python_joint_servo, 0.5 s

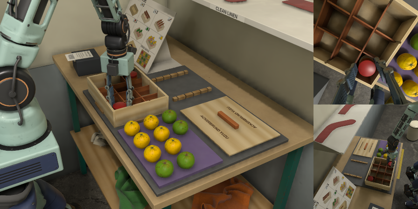R joints 0 25 29 127 -22 32 2, 372 162 80, 0 0 -100, 69 -72 0, 53. Torso joints 371. Base. Camera 3 -767 700, 41 74 -54, 87 -49 0
arm.servo_j([-0.004, 0.443, 0.498, 2.215, -0.393, 0.563, 0.034])
arm.gripper.move(0.053)
torso.move(0.371)
base.move(0.000, 0.000, 0.000)

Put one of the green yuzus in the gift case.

arm.servo_j([0.063, 0.370, 0.551, 2.195, -0.319, 0.641, -0.049])
